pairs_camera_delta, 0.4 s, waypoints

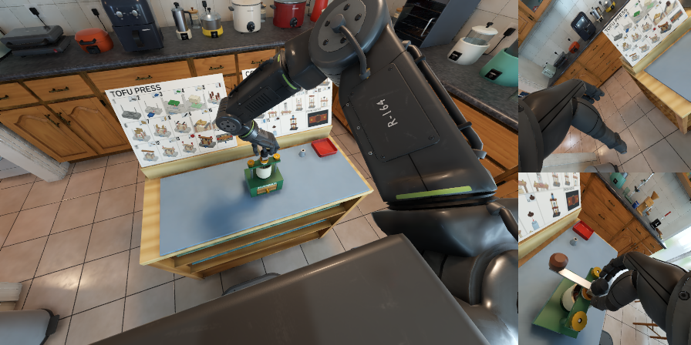R 18 -71 617, 0 58 82, 98 -15 11, 36, tips 12 15 105, 20 63 106, 6 63 105, -8 34 55, -18 32 50. L -546 125 252, 0 58 81, 29 78 -56, 81, tips 13 10 103, 18 -89 104, 3 -89 105, -11 -90 102, -24 -88 86. Base. Head -17 54. Camera 1465, 0 -58 -81

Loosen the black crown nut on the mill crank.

R: position x=+0 y=+1 z=+1 rotation rx=-0.2 ry=+0.0 rz=-0.2 grip=-8 thumb thumb_x=+0 thumb_y=+5 thumb_z=+0 index index_x=+0 index_y=-5 index_z=+0 middle middle_x=+0 middle_y=-4 middle_z=+0 ring ring_x=+0 ring_y=+0 ring_z=+0 little little_x=+0 little_y=+0 little_z=+0 | L: position x=+1 y=+0 z=+0 | base forward=+0 left=+0 turn_left=+0.0
